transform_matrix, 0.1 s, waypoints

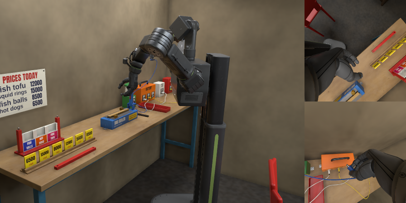R 207 -748 376, 2 23 -97, 20 -96 -22, 7, tips 14 29 104, 19 50 105, 4 47 105, -8 36 47, -19 36 43. L 411 102 303, 71 -33 -61, 45 -45 77, 26, tips 12 -20 105, 20 -59 105, 5 -58 105, -9 -34 56, -18 -33 50. Base. Camera 344 1512 627, -6 -96 -26, -100 6 4
right matrix: 0.979 0.200 0.024 0.207 0.190 -0.955 0.227 -0.748 0.068 -0.217 -0.974 0.376; gripper: 0.007; thumb: 0.014 0.029 0.104; index: 0.019 0.050 0.105; middle: 0.004 0.047 0.105; ring: -0.008 0.036 0.047; little: -0.019 0.036 0.043
left matrix: 0.536 0.449 0.715 0.411 0.826 -0.454 -0.334 0.102 0.174 0.770 -0.614 0.303; gripper: 0.026; thumb: 0.012 -0.020 0.105; index: 0.020 -0.059 0.105; middle: 0.005 -0.058 0.105; ring: -0.009 -0.034 0.056; little: -0.018 -0.033 0.050
base: 0.000 0.000 0.000

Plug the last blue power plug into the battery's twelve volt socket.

right matrix: 0.977 0.213 0.016 0.208 0.204 -0.954 0.220 -0.746 0.062 -0.211 -0.975 0.377; gripper: 0.000; thumb: 0.017 0.052 0.094; index: 0.017 0.038 0.100; middle: 0.004 0.038 0.100; ring: -0.008 0.035 0.048; little: -0.018 0.036 0.043
left matrix: 0.535 0.449 0.715 0.412 0.829 -0.444 -0.340 0.104 0.165 0.775 -0.610 0.302; thumb: 0.013 -0.019 0.105; index: 0.020 -0.058 0.105; ring: -0.009 -0.034 0.055; little: -0.017 -0.033 0.049
base: -0.038 -0.060 -0.023
